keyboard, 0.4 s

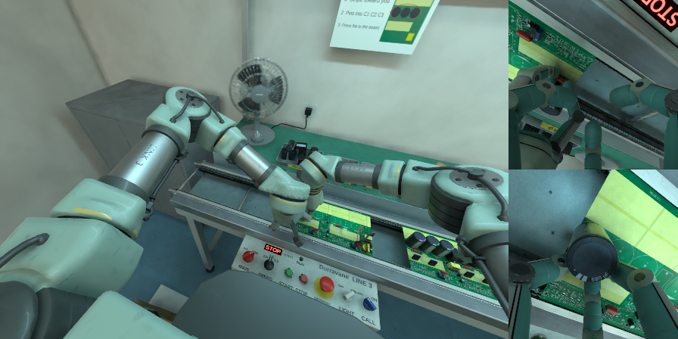R 192 583 401, 5 100 8, 94 -2 -34, 10, tips 0 -25 146, 5 2 145, -8 4 147. L 122 536 357, 16 91 39, -71 38 -59, 36, tips 0 26 133, 23 -13 132, -22 -13 133. Base. Head 22 42. Camera 669, 2 68 73, 100 -3 0

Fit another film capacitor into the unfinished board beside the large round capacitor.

R> d1 r1 q6 x9 thumb 0 -3 1 index 3 2 2 middle -2 3 1 L> x1
